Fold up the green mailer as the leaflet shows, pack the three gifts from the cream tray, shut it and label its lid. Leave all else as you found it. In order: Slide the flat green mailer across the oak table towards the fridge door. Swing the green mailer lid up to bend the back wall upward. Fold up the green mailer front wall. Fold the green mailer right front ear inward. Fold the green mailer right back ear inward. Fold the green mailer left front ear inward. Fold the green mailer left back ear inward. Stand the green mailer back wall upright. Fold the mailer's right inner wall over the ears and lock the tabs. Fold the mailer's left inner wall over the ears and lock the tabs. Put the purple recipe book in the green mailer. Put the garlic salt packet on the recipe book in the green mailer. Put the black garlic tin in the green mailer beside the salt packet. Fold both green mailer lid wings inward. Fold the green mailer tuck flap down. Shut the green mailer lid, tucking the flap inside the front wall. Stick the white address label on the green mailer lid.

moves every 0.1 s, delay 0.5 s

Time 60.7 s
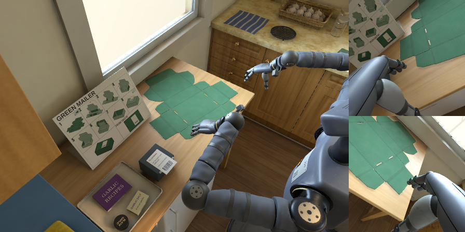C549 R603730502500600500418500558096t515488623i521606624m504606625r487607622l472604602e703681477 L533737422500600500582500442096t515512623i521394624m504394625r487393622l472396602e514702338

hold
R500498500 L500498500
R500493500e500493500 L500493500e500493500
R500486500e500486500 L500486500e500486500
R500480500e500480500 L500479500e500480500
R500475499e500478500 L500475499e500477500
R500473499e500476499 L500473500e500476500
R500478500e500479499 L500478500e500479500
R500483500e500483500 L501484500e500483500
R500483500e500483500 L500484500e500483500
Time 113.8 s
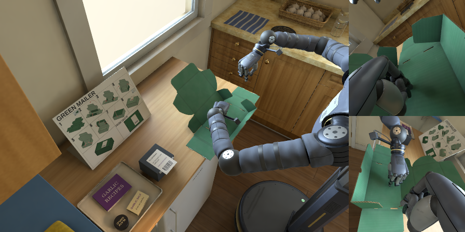C549 R589723503501599485412493452000t521544580i518548625m506543575r490540566l478539560e685693532 L562765477512596526461529413000t521456580i517451625m506456574r490460566l477461560e548704369

Rt496457486i505521486l494576499
Rt499482488i503507494 Li498488502
Rr501510494l499513488
Rt502497496l499507492
R500504493501507499500t501506506i500491507m500492507r500491508l502492508
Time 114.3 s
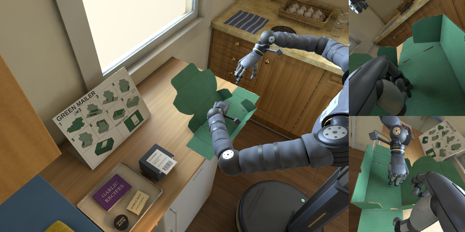C549 R589723502501599485412493452096t516483619i518623613m503612615r487594617l475576606e685693532 L562765477512596526461529413000t521456580i517450625m506456574r490460566l477461560e548704369

R501509479503518498500t500512510i500488510m500489510r500488510l502492508
R503512467505526498500t500511509i500488510m500488510r500487510l502491509
R503513464505529498500t500509505i500488508m500488508r500486509l500489508
R502513464505530498500t500505503i500487508m500487508r500487507l500489508 Li498488502
R502513464505531498500t500504502i500487507m500487506r500487505l500490507 Li498488502
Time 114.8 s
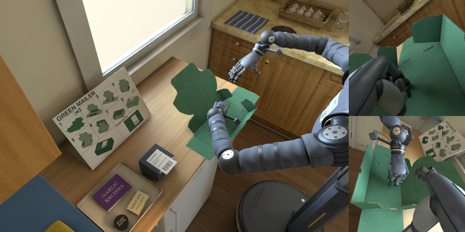C549 R589723501500599486411494456096t515465608i521628608m504629609r488629607l470622587e686693532 L562765477512596526461529413000t521456580i517450625m506456574r490460566l477461560e548704369

R501516467505529499500t500503502i500487505m500488504r500487502l501491505
R500522471505526499500t500505502i500488502m500488501r500494501
R500530479503519499500t500508504i500496500m500494500r500495500l500499501
R500537490501510499500t500510505i500497500m500495500r500497500l500499501
R499541500t500510504
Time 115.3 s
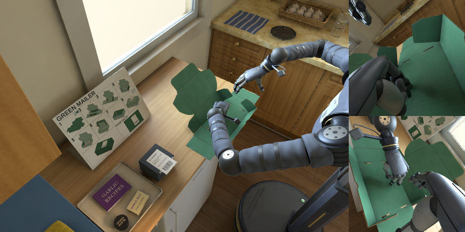C549 R591730482500600495400500505096t515479618i521608623m504609624r488607621l472604602e680698530 L562765477512596526461529413000t521456580i517450625m506456574r490460566l477461560e548704369

R498541504t500510502e509511494
R495536506499500498500t500510503i500494501m500496500e505507496
R491530508499500496500t500502500i500500499m501500500e500505497
R487522509498500495500t500501500i500501500m500501500
R486515511498500494500t500504501i500499500m500498500r500494500l500495502
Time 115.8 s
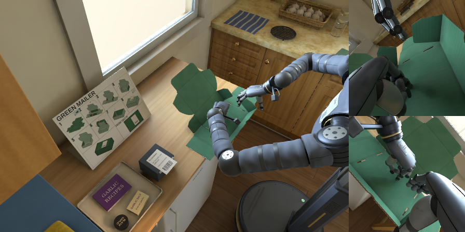C549 R591746473500600500406500533092t515489624i521597625m504597625r488598622l472599605e671712521 L562765477512596526461529413000t521456580i517450625m506456574r490460566l477461560e548704369

R488510510497500494500t500506502i500497501 L500499499i498490502
R490508508498500495500t500509502i500494501m500495500r500493500l500494502 L499483497
R494508506499500497500t500506501r500497500 L498465495i499492501
R498509502t500501500i500499500m500499500 L496456490501500500500i501506499
R500508500500500499500t500501500m500499500r500499500 L493460478504498498500i501509498e493482469
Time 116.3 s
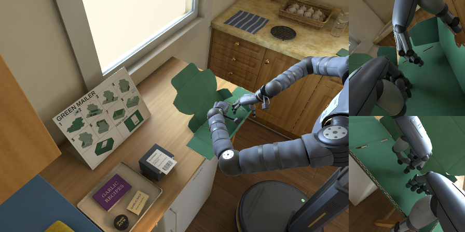C549 R587760476508600498406508533085t515496625i521596626m504596625r488596622l472597606e670714520 L562765477512596526461529413000t521456580i517449626m506456574r490460566l477461560e548704369

R501508499t499494498i500508499m500505500r500507500l500504499 L487468464509496495500i501508498e500492450
R500508500t499494497i500509498m500506500 L481478452513495493500e510504435
R499508501t499493497i501510498m500507500l500504499 L478486445516495492500e521514429
R498508503i501511498m500506500l500503499 L477489441517494492500
R496507504i501509499m500507501r500501500 L476490441517493492500
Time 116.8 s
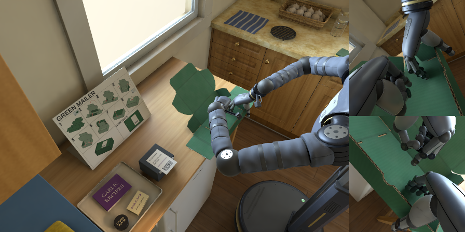C549 R584762479511599496406512533074t516501626i521590626m504592625r488590622l472591608e668714519 L561748472512595528462530413000t521456580i517449626m506456574r490460566l477461560e544695361

R496507505m500508501 L480495442518493492500
R497507504t500501500m500509501 L487502444518493493500
R498507504i500496501m499511501 L495511450517493495500e536506461
Rt500502501i500494501m499512501 L504519461514494497500e537514472
Rm499513501 L511525469512494499500e543526480
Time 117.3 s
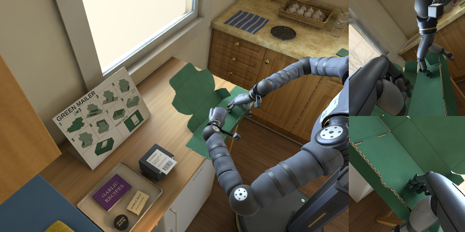C549 R583763479511599496406512533087t515494623i521600625m504593624r488597622l472597606e668714519 L551738444519582555476558422000t521456580i517452625m506456574r490460566l477461560e555700326

Rt500502501m499514501 L517531476512493500500e551537487
R501507502t500503500i500496500m499515500 L520535482512492501500e559545497
Rt500503500m499515500 L520534499510492503500e557548511
Ri500499500m499515500 L518528519506493505500e546545523
Rt500501501i500501500 L511517523503495504500e528530521
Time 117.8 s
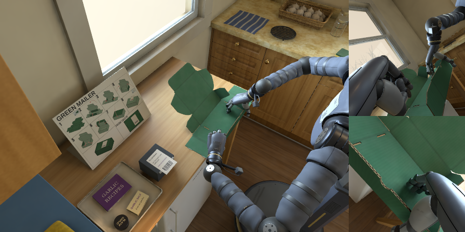C549 R582763480511599496406512533086t515495624i521599625m505592625r488597622l472597606e667714519 L550743420516561577489579439000t521456580i517452625m506456574r490460566l477461560e576707307

L503508513e511512510
Rt500500501 Le501502502
Rm499508500
hold
Rt500499500
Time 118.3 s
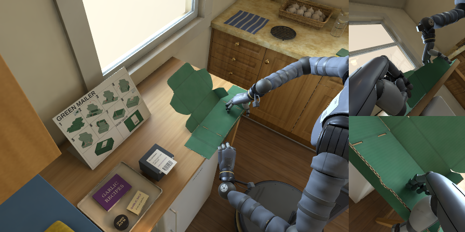C549 R582762480511599497406511533084t515498624i521596625m504599625r488597622l472597606e667714519 L560757422502549587491587451000t521456580i517452625m506456574r490460566l477461560e601729313

Rt500503501i500497501m500500501r500495500l500496502
Rt500508501i500494501m500497501 L498501502
Rt500514501i499492501m500495501
Rt501514501i499493501m500495501
Rt501508500i500496500 L499501501
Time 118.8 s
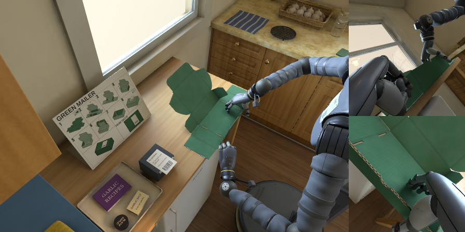C549 R582762480510599497406511533087t515497625i521596625m504601625r488597622l472597606e667714519 L560757422502549587491587451000t521456580i517452625m506456574r490460566l477461560e601730313

Rt500502500m500496501r500498500l500498501
Rt500497500r500497500
Rt500495499r500496500l500498501 L496502498498499500500
Rt500495499i500500499 L485509491494496498500e503500499
Rt500496499 L474516484490493496500e505501500
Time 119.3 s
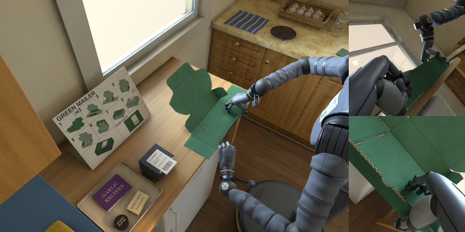C549 R581762480510599497406511533069t515510626i521591626m504599625r488592622l472593608e667714519 L559758423502549587491587451000t521456580i517452625m506456574r490460566l477461560e601730313

Rm500496501r500499500l501498500 L470519481489492495500e504502501
Rm500495501r500498500 L471516484490493496500e501502502
R503505500l500498500 L477510494493495498500
R504504500 L484504503
R504504499498501497500t500499500 L491501504499500500500
R505504498499502497500 L495499503500502500500
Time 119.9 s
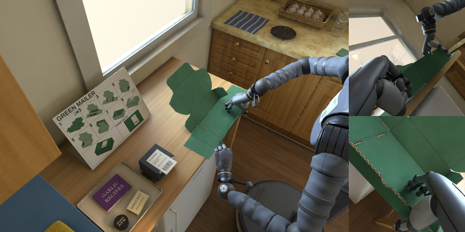C549 R581763480510599497406511533074t515504625i521589625m504599624r488588622l472591609e667714519 L552763418498558582498582442000t521456580i517452625m506456574r490460566l477461560e602730313

R506504496499503498500 L496500501500502500500
R506504495 L496500500500502500500
R505504496499502498500 L497500500500502500500
R505504496499502498500 L498500500500502500500
hold
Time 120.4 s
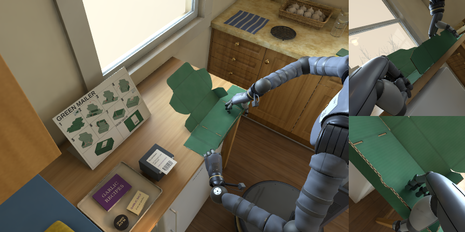C549 R581762480511599496407512534075t515503625i521589625m504599624r488587622l472588609e667714519 L543766415496564577503577436000t521456580i517452624m506456574r490460566l477461560e599731315

L502500499
R502506499 L508500495
R502507499 L516497495502501501500
R503507499 L524491505506503502500
L529485516510504504500e516508503
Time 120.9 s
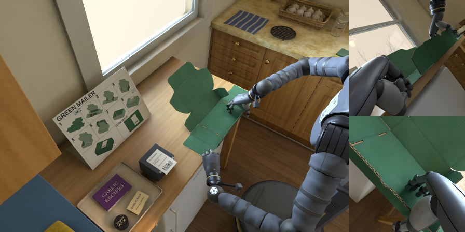C549 R583762478511599496408512537076t515503625i521589625m504598625r488587622l472588609e667715518 L541766415499564577501577436000t521456580i517452625m506456574r490460566l477461560e597730316

L530482521512505504500
L526484519510505504500
L515491512506503502500
hold
hold
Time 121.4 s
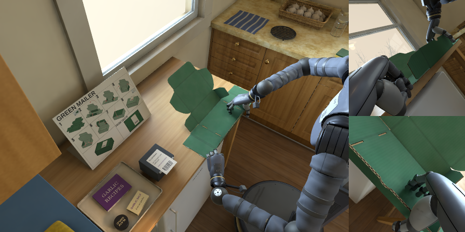C549 R583763478510599496408511538075t515503625i521589625m504597624r488587622l472588609e667715518 L549764416500559580498580441000t521456580i517452625m506456574r490460566l477461560e603732315

hold
hold
L500500500
hold
hold
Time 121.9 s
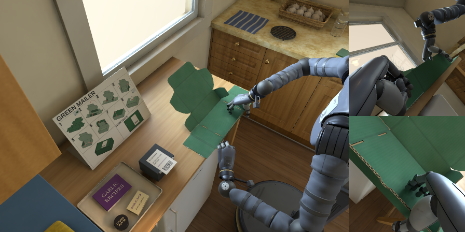C549 R583763478510599496408511538075t515503625i521589625m504597624r488587622l472588609e667715518 L558758423501549587491587451000t521456580i517452625m506456574r490460566l477461560e607735318

L490500507
L480500513500501499500
L477498517500503499500
L479496517499504498500e473500515
L482495518498506497500e470497515
L485495519498508497500e469496518
Rt500495500i500507500m500499501r500511500l500510497 L488495522497509497500
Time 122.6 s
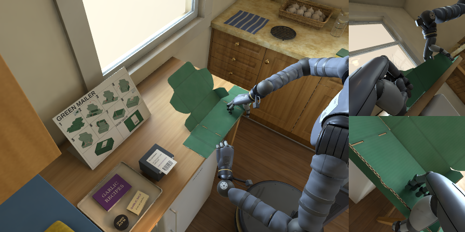C549 R583763478510599496408511538076t515503625i521589625m504598624r488587622l472588609e667715518 L554758425502549587491587451000t521456580i517452625m506456574r490460566l477461560e603736321

L492496524495509497500
Rt500501500i500499500m500497501r500498500l500498501 L496498525493508498500
Rt500499500i500503500m500499501r500503500l500502499 L500500525492506500500
L504502525490506501500
Rt500502500i500497500m500497501r500495500l500499500 L508504525488507501500i500498501
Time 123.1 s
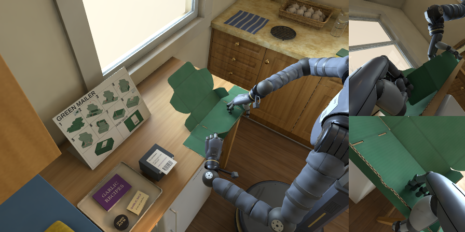C549 R583763478510599496408511538077t515502625i521591625m504597624r488588622l472590608e667715518 L546755435516551584489586450000t521456580i517453624m506456574r490460566l477461560e588735330

Rt500499500i500503500m501499501r500502499l500504498 L510505523488506501500
L512505520488504501500e483491507
Rt500502500i500496500m500496501r500495500l500498501 L516506517488504501500
Rt500502500i500499500m500499501r500497500l499499500 L519507513489505500500
Ri500499500m500496501l499500500 L520507510491507499500i499498501
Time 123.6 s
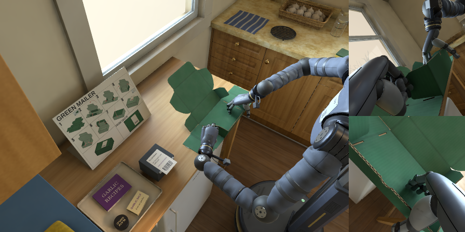C549 R583763478510599496408511538082t515499625i521594625m503598624r488595622l472594607e667715518 L548756447527564572482577438000t521456580i517453624m506456574r490460566l477461560e576732339

Rt500502500i500497500r500496500l500498500 L521507507492508498500
L522507503493509498500
Rr500496500 L520506499494509498500
L512504498497505498500i499500500
L502501500i500501500
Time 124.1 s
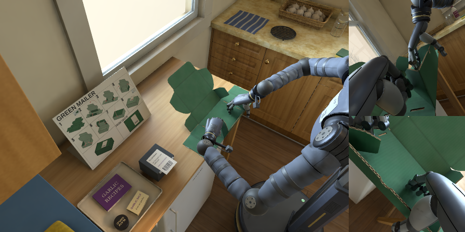C549 R583763478510599496408511538079t515500625i521592625m503597624r488591622l473590609e667715518 L557760455533577555475563426000t521456580i517452625m506456574r490460566l477461560e569728344

L490497501503496501500
L478494501506491503500
L473492497509489503500
L473492491511490502500
L475493485513492500500e511505488
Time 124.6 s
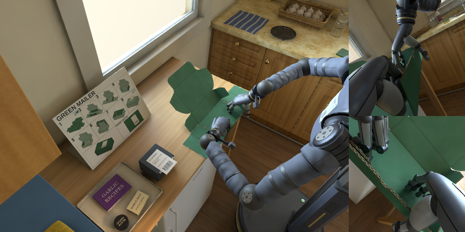C549 R583763478510599496408511537076t515502625i521590625m503597624r488587622l474585610e667715518 L564762455541580544469558425000t521456580i517451625m506456574r490460566l477461560e568727346

L477493481514494499500
L482494476514493499500
L484494473511492498500
L480489472498493496500
L476485474486496495500
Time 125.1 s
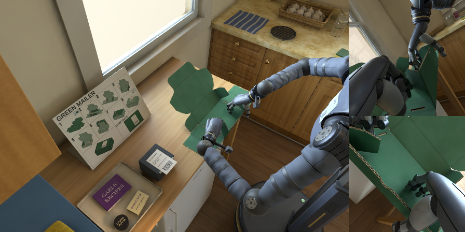C549 R583763478510599496408511537076t515502625i521590625m504597624r488587622l474585610e667715518 L552758452529572563479569431000t521456580i517452625m506456574r490460566l477461560e572729341

L482489484487498496500
L493497495494499498500
hold
L500500501
Rt500502500i500499500 L496501502499500500500
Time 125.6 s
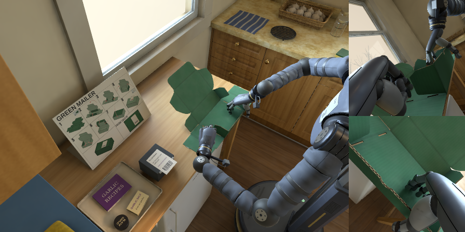C549 R583763478510599496408511537076t515502625i521590625m503597624r488587622l474585610e667715518 L541752438525568569490573432000t521456580i517452625m506456574r490460566l477461560e574727331

R501507499t500508500i500496500m500495501 L477505509492497497500e482491513
R500507500t500515500i500492500m501493501 L458510518485494494500e469485527
R499507501t500516500i500492500m501492501 L446512522481492492500
R499507501t500507500i500496500m501494501 L446514523481492492500
Rt500505499i500494500m500491501r500493500l499497499 L452515524483493492500
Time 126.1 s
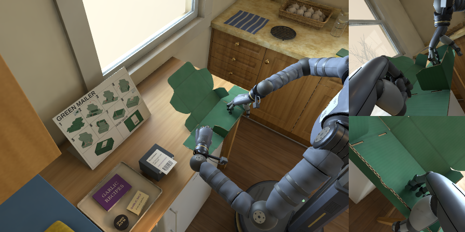C549 R583763478510599496408511537076t515502625i521589625m503597624r488587622l474585610e667715518 L538751437525571566492569428000t521456580i517452625m506456574r490460566l477461560e572724330

Rt500502499i500495500m500491501r500491500l499495499 L461517526485493491500
Rt500500499i500496500 L478517528489494491500
Rt500499500r500495500l499497499 L493514528493495492500
Rt500499500m500492501l500498500 L506505518496496493500
Rt500499500 L513493507499497494500
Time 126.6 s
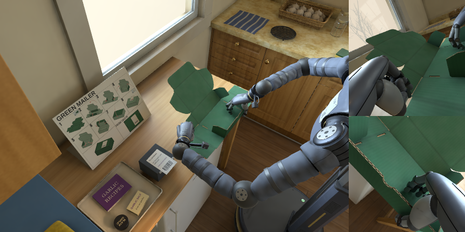C549 R581763479510599496408511538055t515516625i521581625m504592624r488586622l473585610e666715518 L514758446530584545509545411000t521456580i517452625m506456574r490460566l477461560e556716351

Rm501497501 L517486498500497494500
Ri500502500 L518483495501497494500e501501470
Rt500500501 L519483496504497494500i500498501
L520484499507499495500i500498501
L521486503509500497500
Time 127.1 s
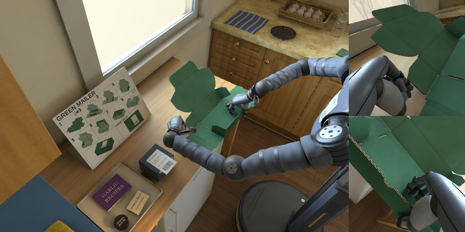C549 R582763479511599496408511538051t515514624i521576625m503584624r488577622l473578609e666715518 L510762456539584538523531408000t521456580i517454624m506456574r490460566l477461560e553713366

L522489506510501499500
L523493509510501502500
L523497511509501506500i499499500
L523501514507500509500
L521504517505498511500i499500500
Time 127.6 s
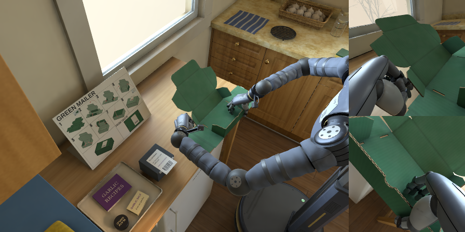C549 R582763479511599496408512538052t515513625i521576625m503584624r488577622l473578610e666715518 L521753456545576546529537412000t521456580i517452625m506456574r490460566l477461560e555716353

L519507519502497512500e506507499
L516510520500497511500e503504502
L510513520499498509500e502504509
L506516520500500507500e503506516
L501518520500501505500i500499500e505508521
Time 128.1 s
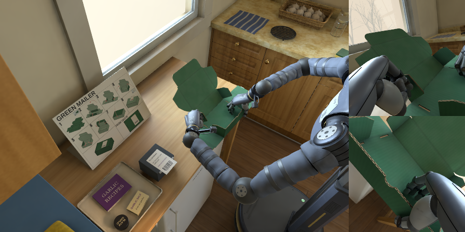C549 R582763479511599496408512538052t515513625i521577625m504584624r488577622l473578610e666715518 L532751462536574557523552418000t521456580i517451625m506456574r490460566l477461560e562723350

L498518518500501504500e506508522
L497512511
L498503502
L499491490500499498500i499497501
L500482480500499495500
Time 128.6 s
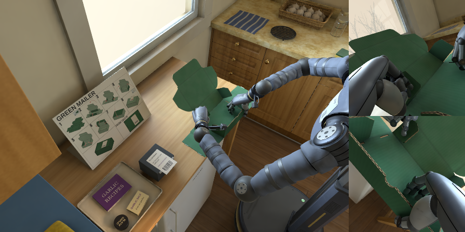C549 R582763479511599496408512538052t515513625i521577625m504584624r488577622l473578610e666715518 L537758473523578558517555418000t521456580i517452624m506456574r490460566l477461560e563725356

L495479474500500492500i499496501
L488481473500501489500
L480487475499503486500i500499500
L475492476497503484500i500498501
L473495472496500483500i500498501e489486494
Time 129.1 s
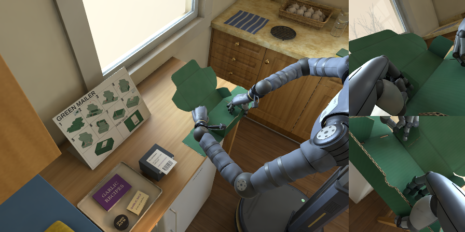C549 R582763479511599496408512538051t515513625i521577625m504583624r488577622l473578610e666715518 L537757471523578558518555418000t521456580i517453624m506456574r490460566l477461560e563725354

L475496467494496483500i500498501
L480497469493492480500
L484497475493490477500
L489498485493489475500
L492499492493488474500
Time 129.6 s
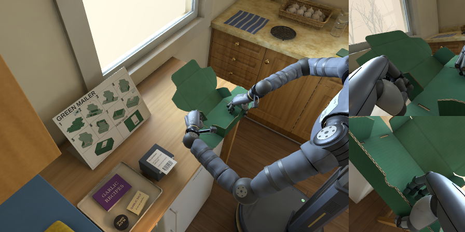C549 R582763479511599495408512537051t515513625i521577625m504583624r488577622l473578610e666715518 L527750457544571555529547416000t521456580i518453624m506456574r490460566l477461560e559720349

L494501497493488474500
L494502498493489474500
L495501499493489474500
L496501500493489474500e495491497
L496501501493489474500
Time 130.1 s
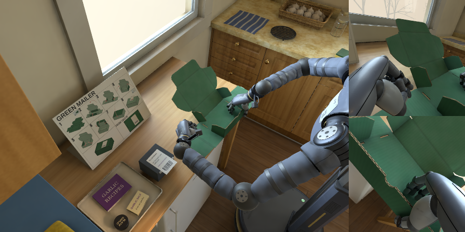C549 R582763479511599496408512538051t515513625i521577625m504583624r488577622l473578610e666715518 L521748445561556556558517420000t521456580i518452625m506456574r490460566l477461560e557715342

L495501500493489473500
L496501500493488473500
L497501500493489476500
L498501500495493485500
L499501500498498494500
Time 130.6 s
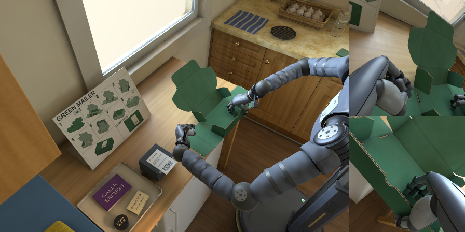C549 R582763479511599496408512538051t515513625i521577625m504583624r488577622l473578610e666715518 L519747445570531565571476434000t521456580i518452625m506456574r490460566l477461560e555711341

hold
hold
Lt500490506i501494502m500505502
Lt501485508i502492502m500501506
Lt501486508i502492502m500496510
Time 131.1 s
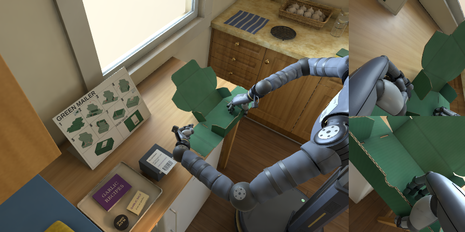C549 R582763479511599496408512538051t515513625i521577625m504583624r488577622l473578610e666715518 L517747445567514573567447448000t521456580i518452625m506456574r490460566l477461560e554709340

Lt499505517i501487502m499495511
Lt498519520i501489501m499495511
Lt500516519i500489501m499493510
Lt501522516i500489501m500492510
Lt501524513i500488500m500491510
Lt501525511i500487500m500490509
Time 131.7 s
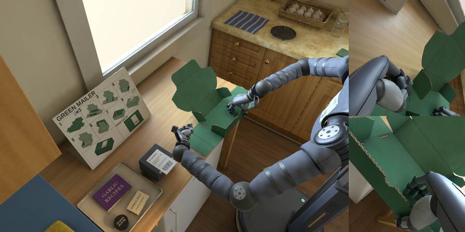C549 R582763479511599496408512538051t515513625i521577625m504583624r488577622l473578610e666715518 L517747445568514572567447448000t521447589i520438628m506456582r490460566l477461560e554709340

Lt500524508i501487499m500489509
Lt499522504i501488499m500488508
Lt498521502i501488499m500488507
L500500502t498521499i500489498m500487506
L501502511500500498500t498521496i500488498m499487505
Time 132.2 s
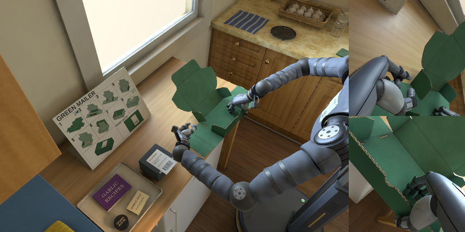C549 R582763479511599496408512538051t515513625i521577625m504583624r488577622l473578610e666715518 L517747445568514572567447448026t521477616i520425629m505446599r490460566l477461559e554709340

L502503520499499496500t498520494i500488498m499490505
L502504525499499494500t498515494i501489497m500493504
L502504525499499494500t499510495i501487496m500495504
L502504524498499494500t499506496i501489496m500495504
L502504524498499495500i500493498m500495504
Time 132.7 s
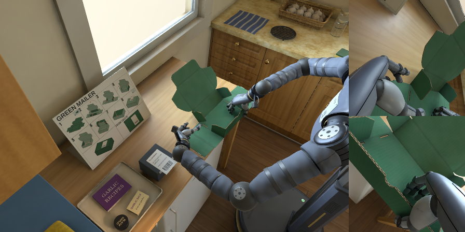C549 R582763479511599496408512538051t515513625i521577625m504583624r488577622l473578610e666715518 L517747445568514572567447448076t519511622i520411628m505427611r490460566l477461559e554710341

L503504524499500495500i500497499m500495503
L503504523499500495500i500499500m500495503e497499521
L501503514m500495503
Lm500495503
L499501500m500495503
